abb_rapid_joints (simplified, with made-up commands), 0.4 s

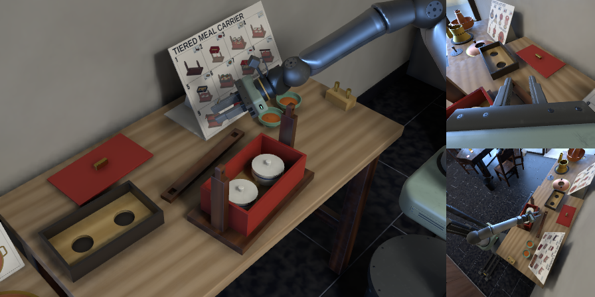R joints -15 34 43 93 58 -4 98, 517 558 1003, 44 78 -44, 87 -49 0, 30. Torso joints 384. Base. Camera -253 1299 1849, 53 -52 -67, -69 -72 1
MoveAbsJ [-14.8,34.2,43.4,92.9,58.3,-4.0,97.8], v10, fine, tool0;
g_MoveTo 30.4;
Set_torso [384.1];
Set_base [0.0,0.0,0.0];

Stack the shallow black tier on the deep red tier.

MoveAbsJ [-15.0,34.2,43.3,92.8,58.4,-4.0,97.8], v300, fine, tool0;
Set_base [-1.6,99.2,0.0];
